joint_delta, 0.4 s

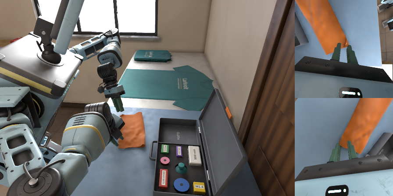R joints 121 61 -90 144 -103 67 -50, 383 -155 43, 24 35 -91, 65 64 42, 22. L joints 142 40 -112 141 72 -57 155, 380 80 42, 26 -32 -91, -68 61 -41, 19. Torso joints 336. Base. Camera 458 -780 603, 6 86 -50, 100 -8 0

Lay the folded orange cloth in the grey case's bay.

R547467529445622563361517 L568590516482689466227531 B500500500
